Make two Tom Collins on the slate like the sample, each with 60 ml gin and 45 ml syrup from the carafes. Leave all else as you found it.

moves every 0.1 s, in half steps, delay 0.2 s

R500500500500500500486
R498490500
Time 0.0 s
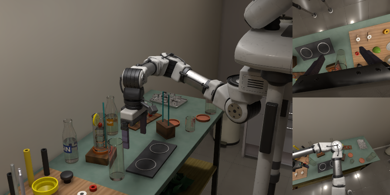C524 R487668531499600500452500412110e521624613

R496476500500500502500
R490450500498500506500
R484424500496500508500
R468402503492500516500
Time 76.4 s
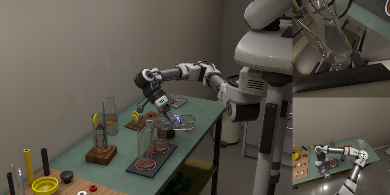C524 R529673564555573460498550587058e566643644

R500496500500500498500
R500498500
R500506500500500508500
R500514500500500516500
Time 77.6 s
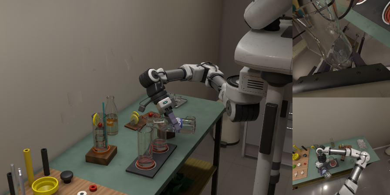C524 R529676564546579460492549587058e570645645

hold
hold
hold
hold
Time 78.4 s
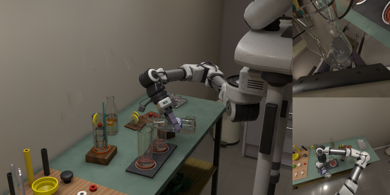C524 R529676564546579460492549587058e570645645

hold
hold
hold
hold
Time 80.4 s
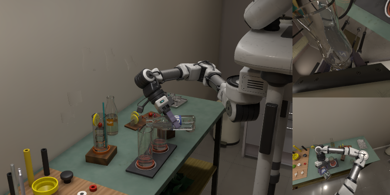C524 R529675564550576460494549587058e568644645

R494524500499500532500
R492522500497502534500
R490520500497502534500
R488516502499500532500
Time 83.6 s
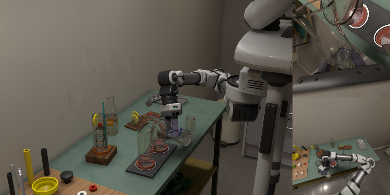C524 R524684564507591458471542586058e585654647

hold
hold
hold
hold
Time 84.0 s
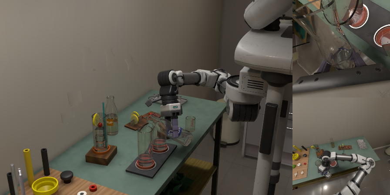C524 R524684564507591458471542586058e585654647

hold
hold
hold
hold
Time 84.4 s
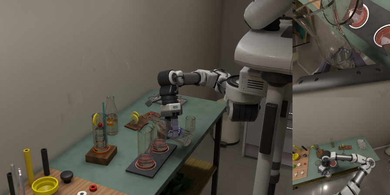C524 R524684564507591458471542586058e585654647

hold
hold
hold
hold
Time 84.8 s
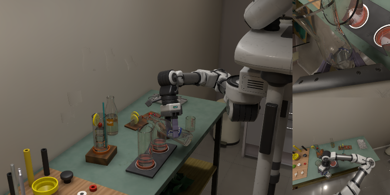C524 R524684564507591458471542586058e585654647

hold
hold
hold
hold
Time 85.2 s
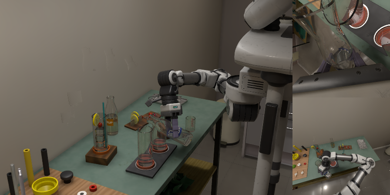C524 R524684564507591458471542586058e585654647

hold
hold
hold
R492488504502504500500
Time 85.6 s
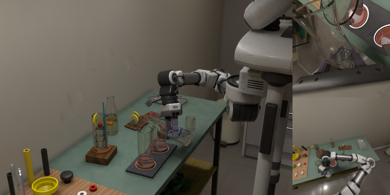C524 R524684564507591458471542586058e585654647

R480474510504508502500
R462452517508514506500
R448434523512522508500
R435418527514526510500
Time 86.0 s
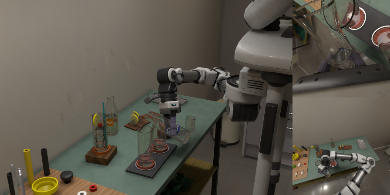C524 R522681565505591460474540588058e584652647

R431412529516528512500
R429410531516528512500
R429410531516530512500
R429410531516530512500e470424479
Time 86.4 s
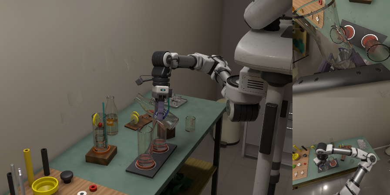C524 R506662572489595471490528596058e578633645

R429410531516528512500e469426475
R425412532516528512500
R423416532516530512500
R415426534518532512500e449454469
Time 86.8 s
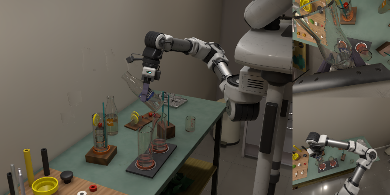C524 R492644578477596486508517598058e571617640

R405438534518532512500e437466467
R393458534518532512500e427478464
R389472532518530512500e423486462
R387486530516530514500e423492460
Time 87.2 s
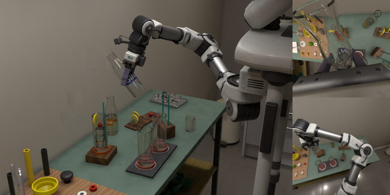C524 R475632585468595501527508596058e563610635

R385494528516530514500e417504458
R383498526516530512500e415504450
R384500518518528512500e417496440
R384502514518530512500
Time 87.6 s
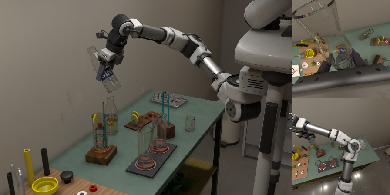C524 R449628591462590521549500587058e542608624

R388508506518530512500
R404530500518532512500
R424556494518532514500
R452584491518530514500
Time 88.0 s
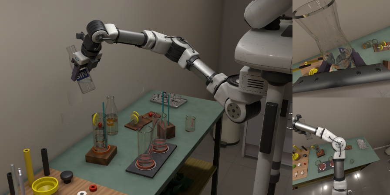C524 R427630593461583540567495574058e527607609

R476602490518530512500
R488614488518530510500
R492614486516530510500
R494612484516528510500
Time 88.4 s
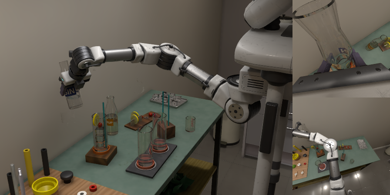C524 R420649591465573558582494557058e518614603

R494610484516528510500
R494608484516528510500
R492608486516530510500
R494602486514528510500
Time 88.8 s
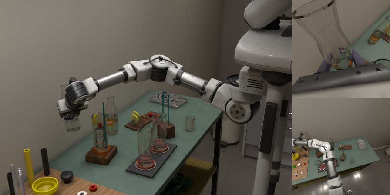C524 R419672588472563573592495539058e510626595

R496592486512524510500
R498568490508516506500
R498546494506508504500
R500534498502504502500
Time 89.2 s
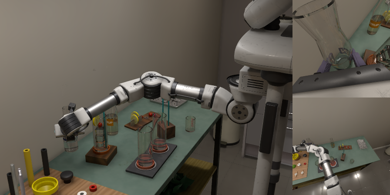C524 R417691586481555582597499523058e503639584

R500534498502504502500
R500528498
R500522496
R500514498
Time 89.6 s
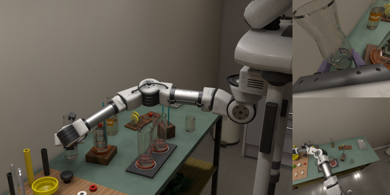C524 R417698585483553583598500520058e502644581

R500512500500500500520
R500508502
hold
hold
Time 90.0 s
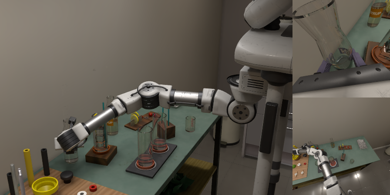C524 R417701585483553583598500520058e501645581

hold
hold
hold
hold
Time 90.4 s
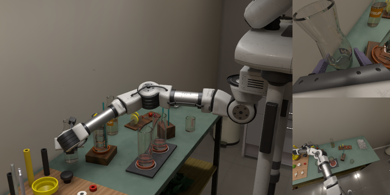C524 R417701585483553583598500520078e501645581

R504492486
R507484472
R509470450
R511458438500500500505
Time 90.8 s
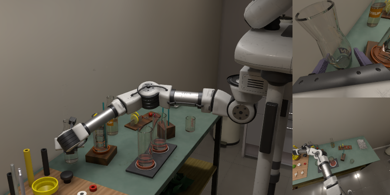C524 R418699583483553583598500520078e501644580

R511446436500494500500
R509438450500486500500
R505430470500474500500
R500424488500464500500
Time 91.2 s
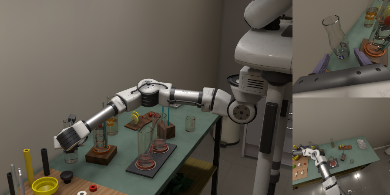C524 R420689571479553582597500525083e501638577

R498422498500460500500e531430557
R496422498500460500500e537430555
R496422498500460500500
R496422496500460500500
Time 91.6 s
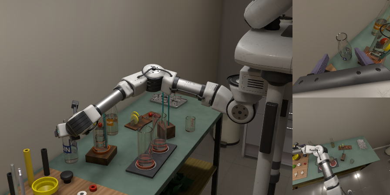C524 R420674569458553574587500549083e507625588

R498422496500458500500e543466561
R498422496500458500500e541482563
R498422498500460500500e539500565
R498422496500460502500e539500559
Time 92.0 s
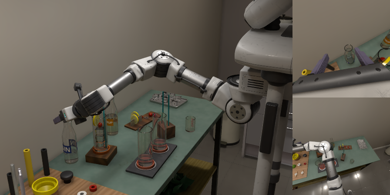C524 R419660568441553561572500570083e513617596

R502428496500460502500e539512559
R510434496500460502500e541514559
R526450501500460500500
R540466505500458500500
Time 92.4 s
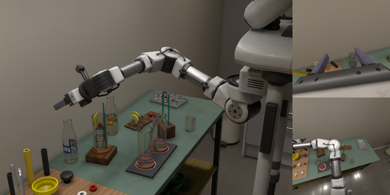C524 R420643567425553539546500589083e523618612

R556484509500458500500
R566494513498460500500
R570498511498462500500
R564500511500466500500
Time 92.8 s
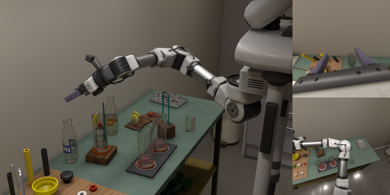C524 R431638569417553516518500598083e538621627

R548502507500474500500
R532502505500482500500
R514502502
R504502502
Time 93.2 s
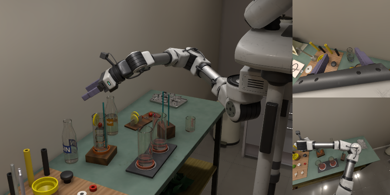C524 R441638570415553499499500600083e550626636

R500502500
hold
hold
B500497500
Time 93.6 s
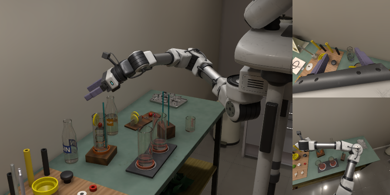C524 R442638570415553498498500600083e551626636

B501492500
B502486500
B503480500
B504474500
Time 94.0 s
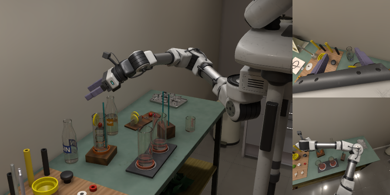C524 R443638573415553498498500600083e552626639

B505469500
B505465500
B506462500
B506459500
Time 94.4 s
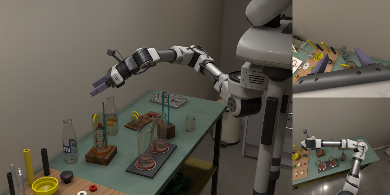C524 R447639584415553498498500600083e556626650

B506457500
B506455500
B507455500
B507456500
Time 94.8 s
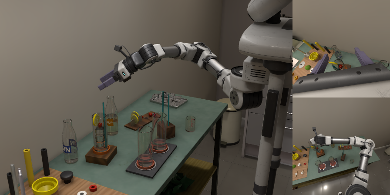C524 R453638601415553498498500600083e562626667

B506458500
B505460500
B505463500
B505467500
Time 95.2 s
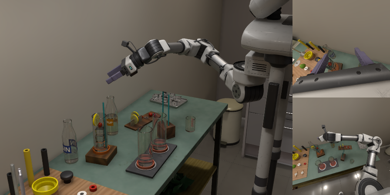C524 R459639618415553498498500600083e568626683

B505472500
B504477500
B502482500
B501488500
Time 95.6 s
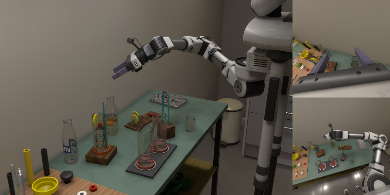C524 R463638629415553498498500600083e573626695

B501494500
hold
hold
hold
